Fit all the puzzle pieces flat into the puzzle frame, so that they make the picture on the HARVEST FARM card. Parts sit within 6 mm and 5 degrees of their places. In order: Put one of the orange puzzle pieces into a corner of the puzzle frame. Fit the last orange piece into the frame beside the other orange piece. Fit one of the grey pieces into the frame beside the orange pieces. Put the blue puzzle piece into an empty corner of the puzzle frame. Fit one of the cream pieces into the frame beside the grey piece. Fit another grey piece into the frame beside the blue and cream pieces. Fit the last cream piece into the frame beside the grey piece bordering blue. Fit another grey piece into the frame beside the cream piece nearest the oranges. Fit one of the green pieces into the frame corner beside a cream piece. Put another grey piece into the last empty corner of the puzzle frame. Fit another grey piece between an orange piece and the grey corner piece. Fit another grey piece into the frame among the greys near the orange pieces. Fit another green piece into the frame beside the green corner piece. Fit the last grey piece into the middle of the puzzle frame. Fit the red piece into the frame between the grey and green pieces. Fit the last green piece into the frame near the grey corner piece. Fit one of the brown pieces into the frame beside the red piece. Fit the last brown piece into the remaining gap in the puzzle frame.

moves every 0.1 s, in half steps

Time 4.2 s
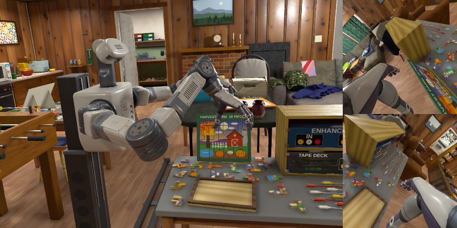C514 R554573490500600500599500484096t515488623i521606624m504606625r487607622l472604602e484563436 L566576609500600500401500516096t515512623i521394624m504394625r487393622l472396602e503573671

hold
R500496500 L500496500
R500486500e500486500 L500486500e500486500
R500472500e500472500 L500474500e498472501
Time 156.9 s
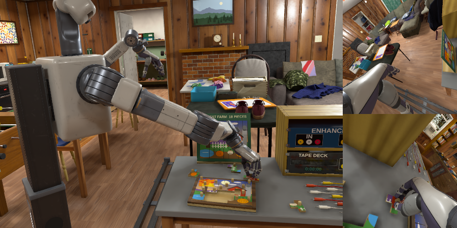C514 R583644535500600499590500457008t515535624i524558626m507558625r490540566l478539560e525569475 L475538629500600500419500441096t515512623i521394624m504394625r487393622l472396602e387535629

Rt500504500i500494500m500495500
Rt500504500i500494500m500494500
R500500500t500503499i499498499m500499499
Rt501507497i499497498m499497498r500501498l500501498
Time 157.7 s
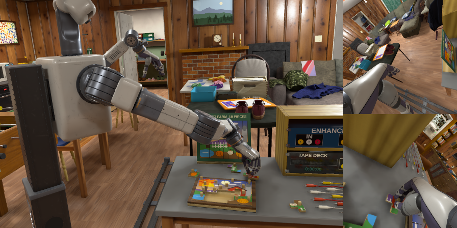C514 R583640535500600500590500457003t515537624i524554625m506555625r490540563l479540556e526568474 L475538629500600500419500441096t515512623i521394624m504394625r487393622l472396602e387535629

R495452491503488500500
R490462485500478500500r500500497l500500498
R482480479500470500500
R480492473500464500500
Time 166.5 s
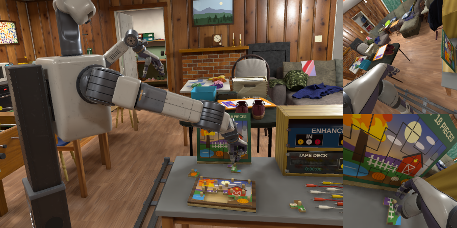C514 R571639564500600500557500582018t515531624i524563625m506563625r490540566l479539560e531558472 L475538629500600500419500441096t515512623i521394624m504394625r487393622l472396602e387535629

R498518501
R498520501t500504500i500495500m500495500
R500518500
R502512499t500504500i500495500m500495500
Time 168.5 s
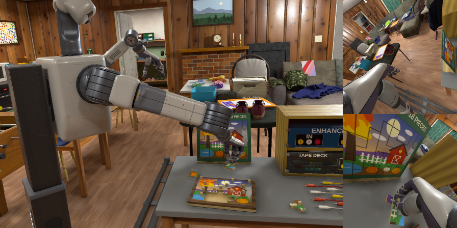C514 R564633548501600500582499558004t515537624i524555626m507555625r490542559l478541554e534557456 L475538629500600500419500441096t515512623i521394624m504394625r487393622l472396602e387535629

R473500437500538500500m499496498r499501499e499504459
R473500437498538501500
R474500438498538501500
R474502438498536501500
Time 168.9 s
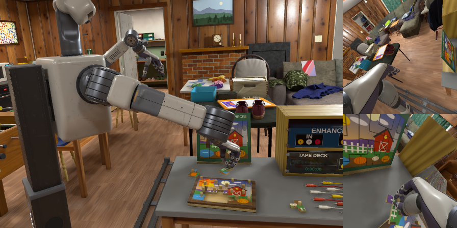C514 R559633535501600500594499533003t515537624i524555626m506555625r490542558l478541553e533558447 L475538629500600500419500441096t515512623i521394624m504394625r487393622l472396602e387535629

R473502437499536498500
R473502437499538498500
R474500438500538500500e494504474
R474500438500536500500e495502475
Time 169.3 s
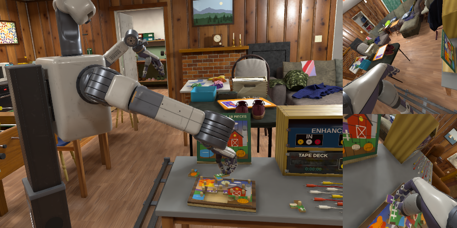C514 R553633522501600500600499506003t515537624i524555626m506555625r490542558l478541553e532560440 L475538629500600500419500441096t515512623i521394624m504394625r487393622l472396602e387535629

R474500438500536500500e494504474
R473502437498538501500e491508474
R474500438498538501500e491506476
R474500438499538498500
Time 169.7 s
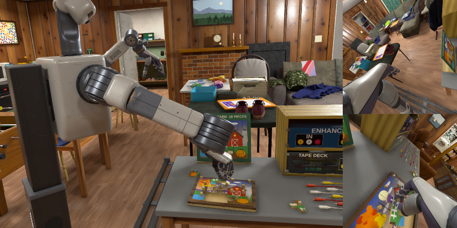C514 R547633509501600500598499479003t515537624i524555626m506555625r490542558l478541553e530561434 L475538629500600500419500441096t515512623i521394624m504394625r487393622l472396602e387535629

R476502440499536498500
R478502448500532500500
R482502460500528500500
R489508475498520501500
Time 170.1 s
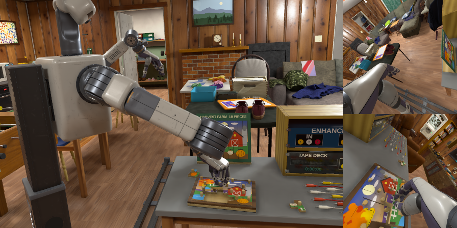C514 R543633497502600499590498456003t515537624i524555626m506555625r490542558l478541553e528563430 L475538629500600500419500441096t515512623i521394624m504394625r487393622l472396602e387535629

R495514488498510501500
R499520496m500497499r500500499
R500522500
R500518500
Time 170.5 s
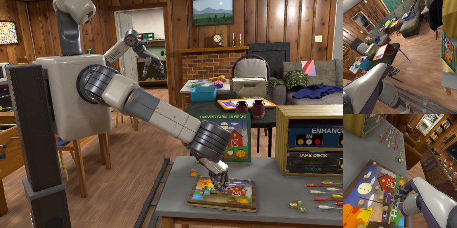C514 R542637496502600499588498452003t515537624i524555626m506555625r490542558l478541553e527565430 L475538629500600500419500441096t515512623i521394624m504394625r487393622l472396602e387535629

R500510500
hold
hold
hold
R500502500502498499500
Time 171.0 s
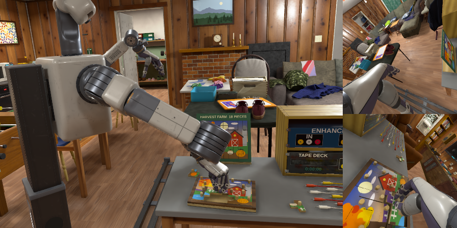C514 R542638496502600499588498453003t515537624i524555626m506555625r490542557l478541553e527565430 L475538629500600500419500441096t515512623i521394624m504394625r487393622l472396602e387535629

R500502500502496499500
R500502500502496499500
R500502500502496499500
R500504500
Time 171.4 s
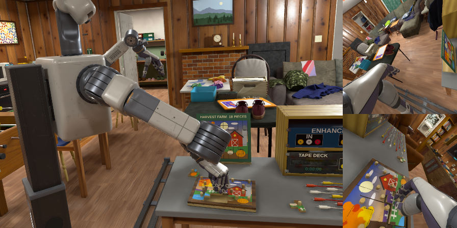C514 R542639496503600500589498455003t515537624i524555626m506555625r490542557l478541553e527565429 L475538629500600500419500441096t515512623i521394624m504394625r487393622l472396602e387535629

R500508500500498500500
R500510500
R500510500
R498508504500502500500e503500510
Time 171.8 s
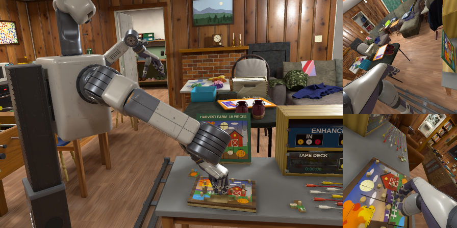C514 R542641496503600500590498456003t515537624i524555626m506555625r490542557l478541553e526566429 L475538629500600500419500441096t515512623i521394624m504394625r487393622l472396602e387535629

R498506507
R501504507500502500500
R498504504500502500500
R498502501
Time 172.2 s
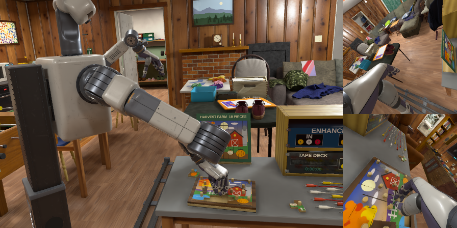C514 R542641497503600500589497454003t515537624i524555626m506555625r490542557l478541553e527566431 L475538629500600500419500441096t515512623i521394624m504394625r487393622l472396602e387535629

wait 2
R500504500t500504499i500497499m500498499
Rt500502500i500499500m500499500
Rt500499500i500501500m500501500
Rt500496500i500503500m500503500
R500500500t500495500i500505500m500504500
R501492502m500504500
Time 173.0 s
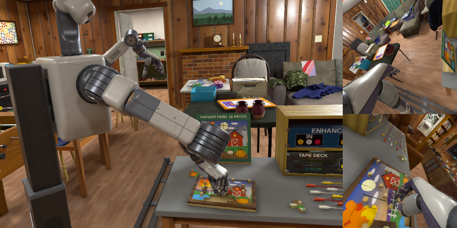C514 R542641497503600500589498454008t515535624i524557626m506558625r490542557l478541553e527566431 L475538629500600500419500441096t515512623i521394624m504394625r487393622l472396602e387535629

R506478501t500496500
R515468496500502500500i499505500m500504500r500500502l500500502
R537474488500508500500i500504500r500500504
R560484481500512500500r500499504l501498503
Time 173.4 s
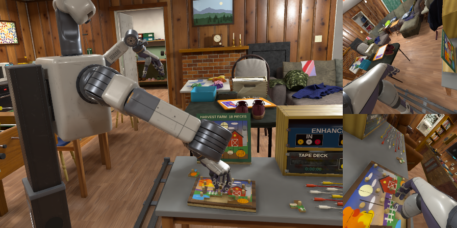C514 R545636496503600500588498452016t515531624i523563626m506562626r490542559l478541554e527564430 L475538629500600500419500441096t515512623i521394624m504394625r487393622l472396602e387535629

R584492476500514500500i500501500l501498503
R598498473501516502500t500499501r500500502l500500503
R603498471501516502500r500500502l500500503e510480499
R603498471500516500500r500500502l500500502e511480507
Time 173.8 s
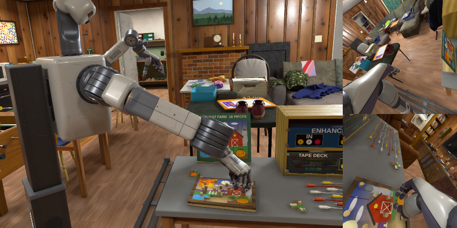C514 R564635491501600500582499443018t514530624i524564626m506563626r490542563l478540557e529560428 L475538629500600500419500441096t515512623i521394624m504394625r487393622l472396602e387535629

R603498471500516500500r500500502
R602500472500514500500r500500502l500500501
R603500471500514500500l501500501
R603498471500516500500r500499501
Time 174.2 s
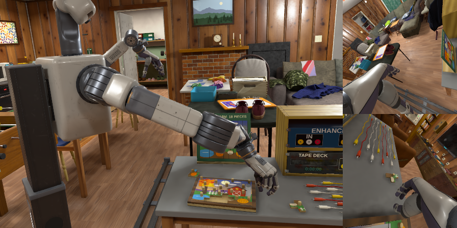C514 R586635484501600500575499434018t514530625i524564626m506563626r490541565l478540559e530558432 L475538629500600500419500441096t515512623i521394624m504394625r487393622l472396602e387535629

R603498471500516500500r500499501
R599500472500516500500
R586500475500514500500
R566502482500512500500
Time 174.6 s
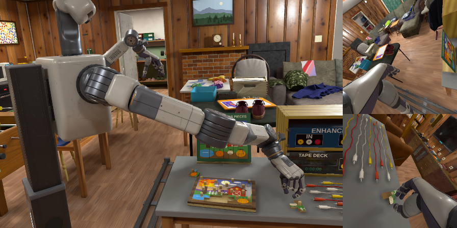C514 R606635478499600500567500426018t514530625i524564626m506563626r490540566l479540559e532559443 L475538629500600500419500441096t515512623i521394624m504394625r487393622l472396602e387535629

R541504489
R517510496499504498500
R504514499
R500518500
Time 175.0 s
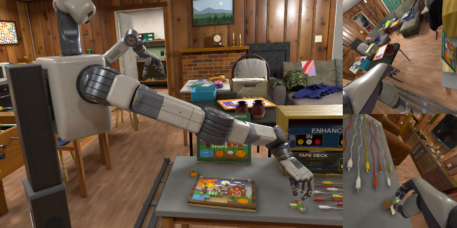C514 R612637477500600500564500424018t514530625i524564626m506563626r490540566l479540559e533560449 L475538629500600500419500441096t515512623i521394624m504394625r487393622l472396602e387535629

R500514500
R501510502
hold
hold
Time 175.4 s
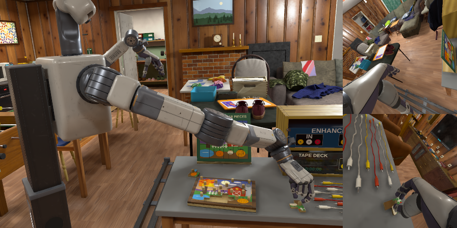C514 R612639477500600500564500424018t514530625i524564626m506563626r490540566l479540559e532561451 L475538629500600500419500441096t515512623i521394624m504394625r487393622l472396602e387535629

hold
R499506498
R499512498
R500518500
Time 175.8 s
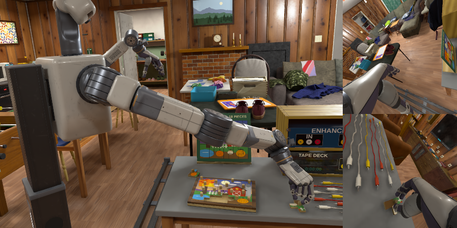C514 R612641477500600500564500424018t514530625i524564626m506563626r490540566l479540559e532562451 L475538629500600500419500441096t515512623i521394624m504394625r487393622l472396602e387535629

R500520500t501506500i500493500m500494500
R498516501
R500512500t500506500i500493500m500494500
Rt500506499i500493499m500494499
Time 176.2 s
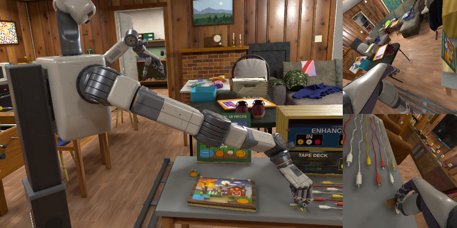C514 R612644477500600500564500424006t515536625i524557626m506557626r490540566l479540559e531563454 L475538629500600500419500441096t515512623i521394624m504394625r487393622l472396602e387535629

Rt500506499i500493499m500494499
Rt500503499i500497499m500499499
Rt501507498i499498499m500498499r500500499l500500499
R500500500t501509497i499498498m500498498r500500497l500500497
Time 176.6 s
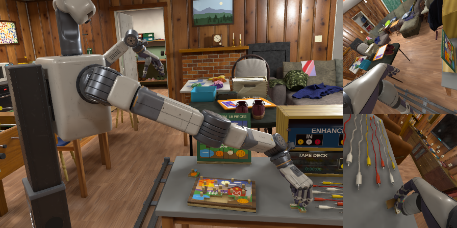C514 R612644477500600500564500424004t515537625i524554626m506556626r490540566l479540559e531563454 L475538629500600500419500441096t515512623i521394624m504394625r487393622l472396602e387535629

R500494500i499496498m500496498
R500486500m500495498r500500497e505486488
R500468500502498499500i499495499r500500497l501500498
R497454500500496500500
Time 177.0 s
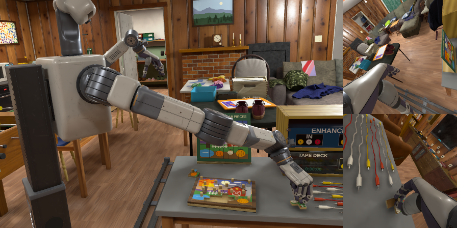C514 R612640477500600500565500424003t515538624i524555626m506556625r490540561l479540556e532561451 L475538629500600500419500441096t515512623i521394624m504394625r487393622l472396602e387535629

R493454501500488500500r500500497l501501498
R487462503500478500500l500500498
R480478504501468502500
R474492503501464502500r500501498l500501498
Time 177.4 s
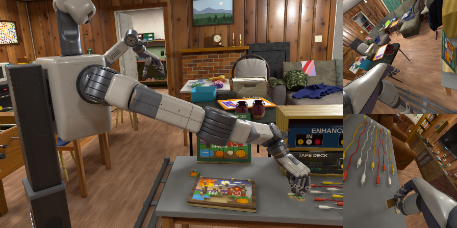C514 R609633478500600500577500437003t515537624i524554626m506556625r490540559l479540554e533557440 L475538629500600500419500441096t515512623i521394624m504394625r487393622l472396602e387535629

R471500503500462500500
R470500504500462500500
R470500507501462502500
R470500507501462502500r500501499
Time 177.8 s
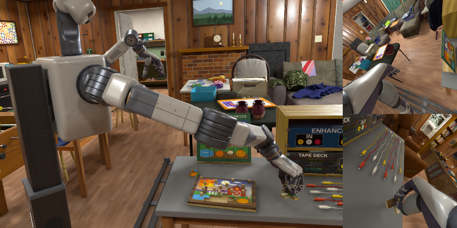C514 R602633479500600500592500460003t515537624i524554626m506556625r490541558l479541552e531555428 L475538629500600500419500441096t515512623i521394624m504394625r487393622l472396602e387535629

R470502504500462500500e491482458
R471500506502462499500
R471498506503464500500
R470500504501464502500
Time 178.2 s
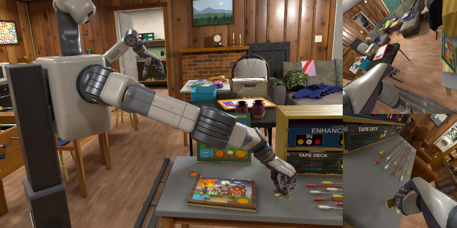C514 R597633480500600501599500483003t515537624i524554626m506556625r490542557l479541552e529552420 L475538629500600500419500441096t515512623i521394624m504394625r487393622l472396602e387535629

R473500505500462500500
R471500506500462500500
R471500506500462500500
R470500504500462500500
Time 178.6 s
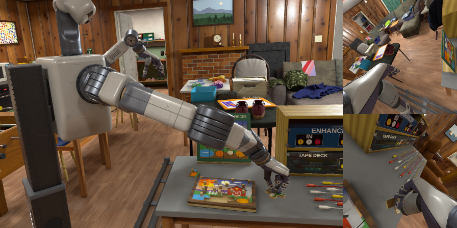C514 R590633481500600500599500515003t515537624i524554626m506556625r490542557l479541552e526549413 L475538629500600500419500441096t515512623i521394624m504394625r487393622l472396602e387535629

R470500504502462499500
R471500506503462500500
R471500506501462502500
R471500506500462500500
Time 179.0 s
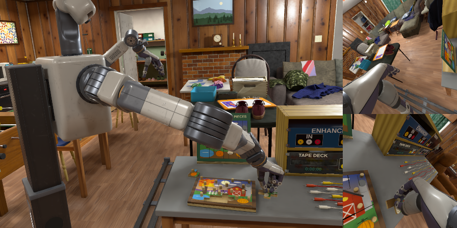C514 R584633482500600501591500541003t515537624i524554626m506556625r490542557l479541552e524547408 L475538629500600500419500441096t515512623i521394624m504394625r487393622l472396602e387535629

R473500505500462500500
R470500504500462500500
R471500506503464500500
R470502504501462502500e501482494
